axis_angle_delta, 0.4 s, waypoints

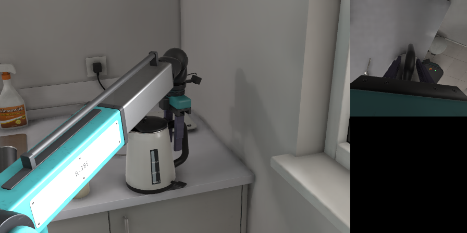R 552 578 115, -5 1 -100, 19 -98 -2, 52. Camera 173 -689 756, 27 88 -38, 95 -30 -2

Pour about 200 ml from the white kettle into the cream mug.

position: -0.1 0.0 -1.7; rotation: -0.79 0.61 -0.03 1.5
